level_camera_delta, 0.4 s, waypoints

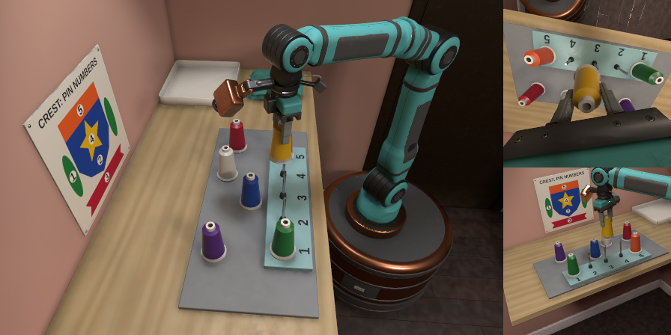R 76 547 710, 0 100 -1, 31 -1 -95, 46. Camera 787, 0 69 73, 100 0 0

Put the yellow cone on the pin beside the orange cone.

R520518561501500500494
